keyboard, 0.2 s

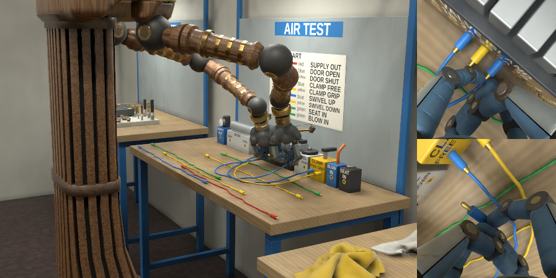R 330 557 2200, 18 98 10, -85 20 -48, 0, tips 0 35 115, 14 0 157, 1 -7 139, -9 0 156. L 273 581 2457, 24 87 44, 87 -39 30, 0, tips 0 -34 115, 11 -7 177, 0 7 139, -12 -3 178. Base. Camera 628, 0 20 98, 100 0 0

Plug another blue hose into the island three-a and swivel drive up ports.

L> a1 s1 index 1 1 1 ring 1 4 1
